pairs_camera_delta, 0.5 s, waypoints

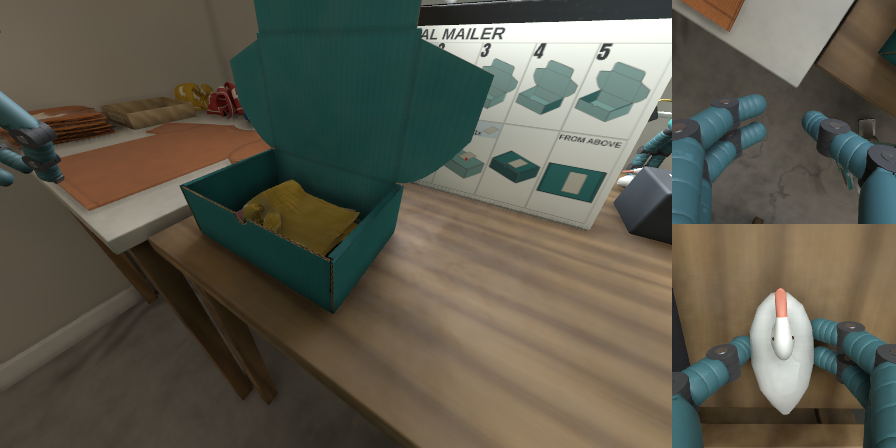R 609 -83 457, 1 76 64, 46 -58 68, 40, tips 0 -30 145, 12 26 146, -12 28 146. L -332 -61 249, -5 67 74, 99 10 -2, 26, tips 0 22 146, 12 -21 147, -12 -21 147. Base. Head -12 38. Camera 240, 0 -79 -61

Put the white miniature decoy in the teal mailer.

R: position x=-2 y=-52 z=-55 rotation rx=-0.5 ry=-0.3 rz=-0.4 grip=-15 thumb thumb_x=+0 thumb_y=+22 thumb_z=-7 index index_x=+0 index_y=-15 index_z=-5 middle middle_x=+0 middle_y=-18 middle_z=-5 | L: position x=+0 y=+0 z=+0 grip=+1 thumb thumb_x=+0 thumb_y=+0 thumb_z=+0 index index_x=+0 index_y=+0 index_z=+0 middle middle_x=+0 middle_y=+0 middle_z=+0 | base forward=+0 left=+0 turn_left=+0.0
